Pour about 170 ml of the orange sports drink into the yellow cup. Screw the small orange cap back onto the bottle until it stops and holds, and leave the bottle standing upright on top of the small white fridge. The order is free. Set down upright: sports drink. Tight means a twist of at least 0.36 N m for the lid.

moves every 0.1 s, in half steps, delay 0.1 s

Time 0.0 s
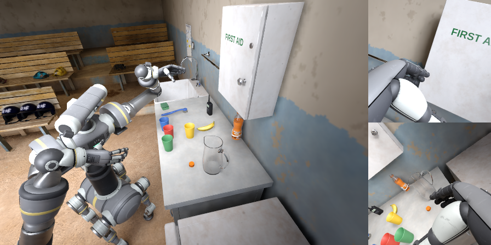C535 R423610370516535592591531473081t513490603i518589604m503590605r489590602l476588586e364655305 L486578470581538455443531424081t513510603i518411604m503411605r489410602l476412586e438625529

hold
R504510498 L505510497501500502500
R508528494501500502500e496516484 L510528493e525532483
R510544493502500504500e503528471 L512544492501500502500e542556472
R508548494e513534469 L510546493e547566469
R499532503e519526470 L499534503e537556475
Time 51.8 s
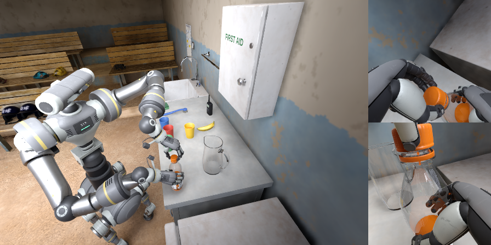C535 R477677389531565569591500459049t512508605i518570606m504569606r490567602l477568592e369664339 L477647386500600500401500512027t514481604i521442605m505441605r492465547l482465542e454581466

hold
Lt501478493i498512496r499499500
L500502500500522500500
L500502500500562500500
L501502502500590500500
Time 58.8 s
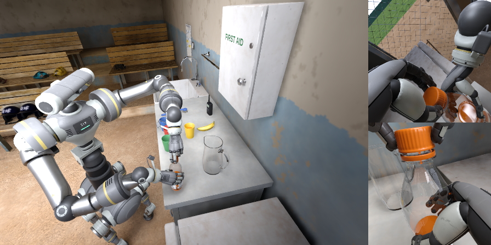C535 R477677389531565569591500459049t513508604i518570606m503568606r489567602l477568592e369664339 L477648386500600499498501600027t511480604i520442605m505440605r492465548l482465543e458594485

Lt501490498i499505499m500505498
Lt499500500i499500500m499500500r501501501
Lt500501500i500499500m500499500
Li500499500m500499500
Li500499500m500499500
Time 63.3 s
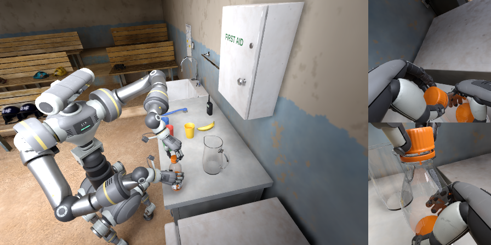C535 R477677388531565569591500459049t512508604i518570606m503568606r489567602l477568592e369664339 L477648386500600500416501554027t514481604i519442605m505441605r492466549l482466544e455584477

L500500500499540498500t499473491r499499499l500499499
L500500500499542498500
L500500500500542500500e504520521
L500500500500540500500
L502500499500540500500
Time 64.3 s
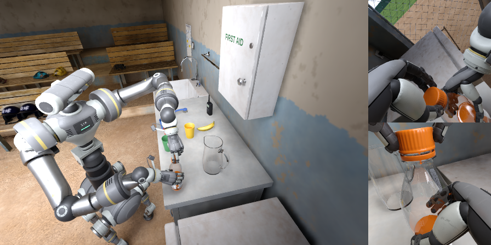C535 R477677389531565569591500459049t513508605i517570606m504568606r489567602l477568592e369664339 L477648386500600499473501596027t512481604i520442605m505441606r491464547l482464543e457591485

L500498500500514500500
L500498500500514500500
L500498500500514500500e500500500
L500498500498514501500t502469488i498515495m500516493
L500498500499514498500t502466485i498517494m500518492e499498498
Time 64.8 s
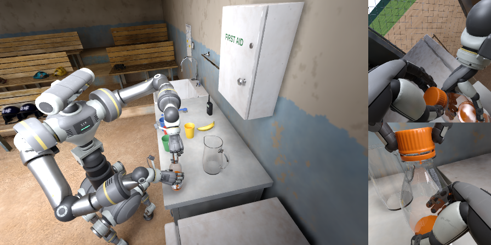C535 R477677388531565569591500459049t513508605i517570606m504568606r489567602l477568592e369664339 L477648386500600499489501599027t513481604i520442605m505441606r491464547l482464543e457592485

L500500500499514498500t502463483i497518494m500519491
L497498499500514500500
R500500500500500500500 L500500500500496500500
Li498519493
L498498501
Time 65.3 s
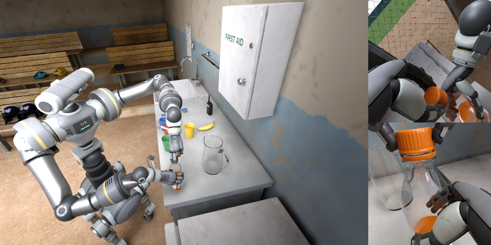C535 R477677388531565569591500459049t513508605i517570606m504568606r489566602l477568592e369664339 L477648386500600499495501600026t513481604i520442605m506441605r491464547l482464543e457592484

hold
Rt497518498i501499500m500485496r501500500
L500500500500508500500
L500498500500524500500e503504492
Rr500498500 L500500500500536500500
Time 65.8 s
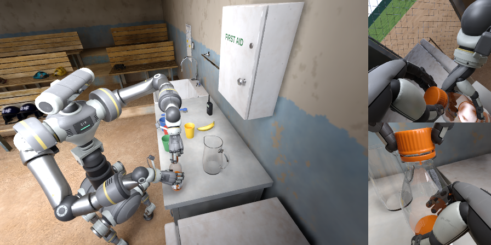C535 R477677388532566569591500459049t513508605i517570606m503568606r490567602l477568592e369664339 L477648386500600499495501600026t513481604i521443605m507441605r491464547l482464543e457592484

L500498500500542500500e505508484
L498498501500538500500
hold
Rr500500501 L498498501500508500500
hold
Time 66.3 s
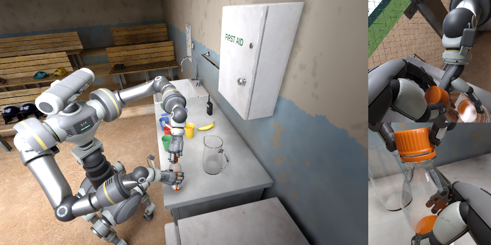C535 R477677388532566568591499458048t513508605i517570606m503567606r490567603l477568592e369664339 L477648386500600499523501597026t517481604i520442605m506442605r491464547l482464543e458594481

Rr500498500 Lt496463483m498517493
Rt497517498r500499499 L500500500500508500500
L500500500500524500500
L500500500500536500500
Rr500497500 L500500500500542500500
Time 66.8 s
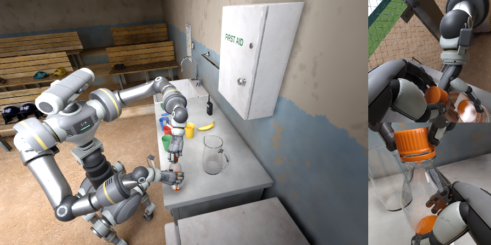C535 R477677388532566568591499458048t513508605i517570606m503567605r490567603l477568592e369664339 L477648386500600499531501595026t517480604i520442605m504443605r491464547l482464543e459596480

L500498500500538500500t494463483i498519494m501517493
L498498501500522500500
Rt496517498r501499500
Lt491463482
hold
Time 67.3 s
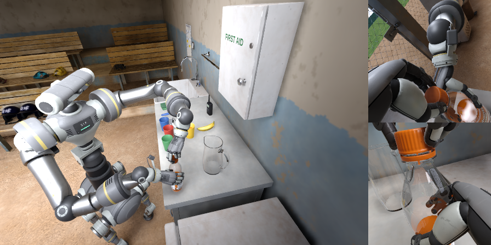C535 R477677388532566568591499458048t513508605i518570606m503567605r489567603l477568592e369664339 L477648386500600499552501585025t519480604i519442605m505443605r491464547l482464543e460599476

L500500500500506500500
L500500500500516500500t490463482
L498500501502524499500
L498500501502526499500
Rt494517498m502487497r500497500 L498498501500522500500
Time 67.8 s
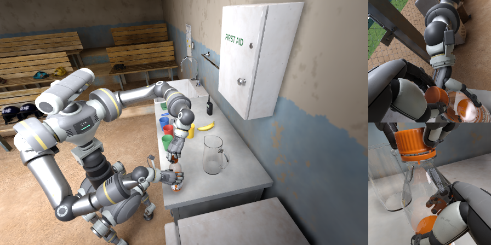C535 R477677388532566568591499458048t513508605i518570606m502567605r490567603l477568592e369664339 L477648386500600499559501581026t518480604i519442605m505443605r491464547l482464543e460599474

L498498501500514500500
hold
hold
Lt494476492i500512497m500510497
Lt498496500i500502500m500502500
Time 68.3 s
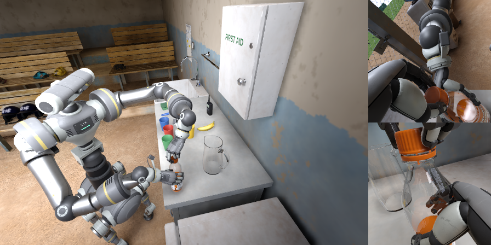C535 R477677388533566568590499457048t513508605i518570606m503567605r490568603l477568592e369664340 L477648386499600499566501575025t518480604i519442605m505443605r491464547l482464543e460600472

Lt499500500i500499500m500499500
Lt498501500
Li500499500m500499500
Lt498501500m500499500
Lt498503500i500497500m500496500
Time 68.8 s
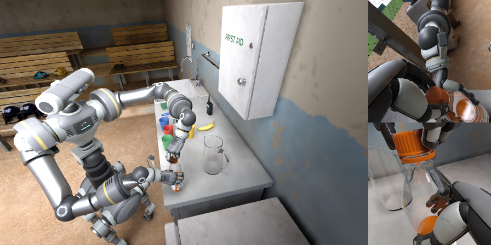C535 R477677388532565569591500458048t510508604i518570606m504567606r490568603l477568592e369664339 L477648386499600499567501575030t521483604i519439606m505441606r491464547l482464543e460600471

Rt499516498 Lt495507499i500492499m501492499r500500501l500500502
Lt493508499i500491499m501492499r500502505l501502504
Lt495504500i500495500r500501504l501503504
Rt501516498 Li501500500m500498500r500501506l500502504
Ll500500502
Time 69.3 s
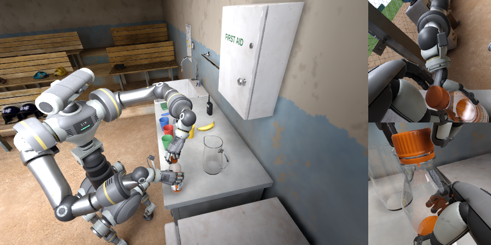C535 R477677388531565569591500459048t509508604i518570606m504567606r490568603l477568592e369664339 L477648386499600499567501574046t514490604i519431605m506432605r492466550l482466546e460600471

L501494502t499499500r500500504l500500502
Rt502516499 L501478502r500500502
L501458502l500500501
L501440506
R500490496 L502436517496494502500
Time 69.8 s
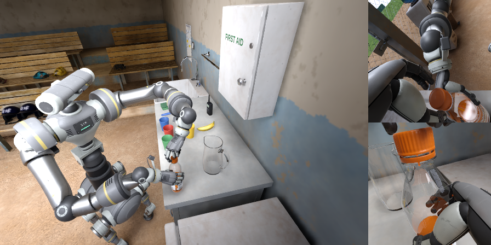C535 R477677388531565569591500459048t511508604i518570606m504567606r490568603l477568592e369664339 L477643387500600499567501574045t513489604i520432605m505432605r492466555l482467549e460598471

R503472485 L506446538489484505500l501500501
R512458467500506500500t502517499m500487497 L507460555483476511500
R527462442500518500500 L508470565480474510500e486504592
R538474420500528500500 L507476566480474510500e478500594
R544484410500532500500 L506478564480472510500e475506591
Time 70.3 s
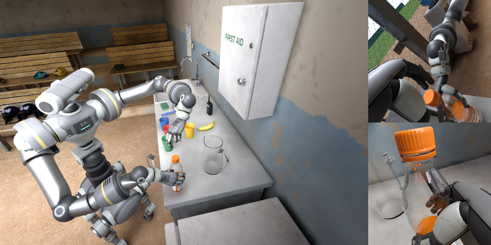C535 R481670379537565566587500451048t512508605i518570606m503567606r490568603l477568592e371659337 L479629399495599486552515584045t513489604i520432605m505432605r492466555l482467550e456595492

R544490410500534500500 L505480563480472510500
R547494411498538501500 L505484563480472510500
R547494411498538501500 L502488562479472508500
R545494412500536500500e530460501 L499492561479472506500
R545494412500536500500e532442493 L497496560479472506500
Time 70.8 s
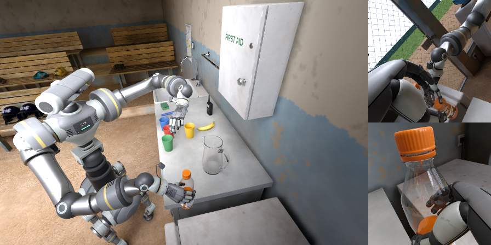C535 R493668357554566552569500428048t513508605i518570606m503567606r490568603l477568592e376656339 L480625413492594468530533590045t513489604i520432605m505432605r492466555l482467550e449600511

R547494411499538498500e538434496 L495500556479472504500
R546502414500534500500e543436510 L492506555479472504500
R545518417500528500500e548446529 L491510554479472504500
R537530427498522501500e551464548 L490512552480472501500
R525538452498512501500 L488514551479472499500
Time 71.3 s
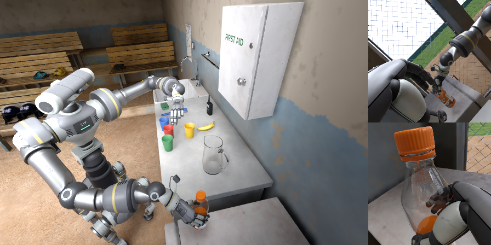C535 R506669333568565534544500410048t513508605i518570606m503567606r490568603l477568592e387640341 L478625428500586449505551586045t513489604i520432605m505432605r492466555l482467550e435611530

R514534475e520496530 L488512547480474501500e438552545
Re514498522 L490508534485480501500e451546532
R501504497 L494504519491488500500
L496500509496494500500
hold
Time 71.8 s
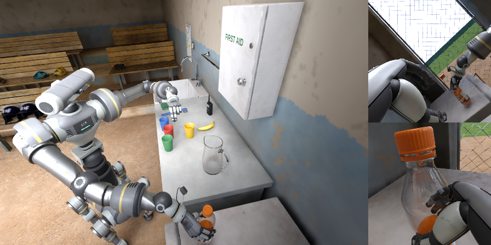C535 R510676326569566530540500408048t513508605i518570606m503567606r490568603l477568592e393638349 L476628438512577438487564576045t513489604i520432605m505432605r492466555l482467550e420622541

hold
hold
hold
L499498503
R500496500
